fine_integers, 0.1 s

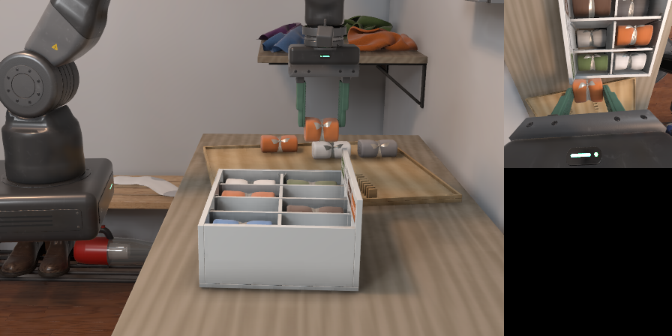R 558 -172 182, 0 1 -100, -100 7 0, 55. Base. Camera 363 -1267 419, 7 96 -28, 100 -7 0
55756,-17190,18240,-21344,22968,98,5510,0,0,0

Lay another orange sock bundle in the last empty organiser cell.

54777,-22277,18161,-21172,23185,-69,4688,1,-1,-1
